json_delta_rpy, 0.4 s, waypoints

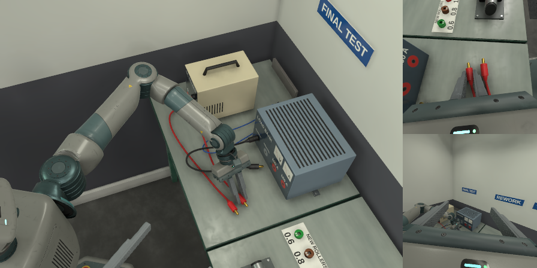R 466 7 582, 40 91 -7, 91 -41 -6, 128. L 575 418 16, 35 -36 -86, -72 -69 0, 19. Base. Camera 559 -203 1250, -11 57 -81, 98 18 -1

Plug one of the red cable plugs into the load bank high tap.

{"right": {"position": {"x": 0.2, "y": 0.1, "z": 0.0}, "rotation": {"roll": 0.1, "pitch": -0.1, "yaw": 0.0}}, "left": {"position": {"x": 1.0, "y": 0.7, "z": 8.6}, "rotation": {"roll": 0.6, "pitch": 0.2, "yaw": 1.5}, "grip": 0.00}, "base": {"forward": -0.1, "left": -0.1, "turn_left": 0.0}}
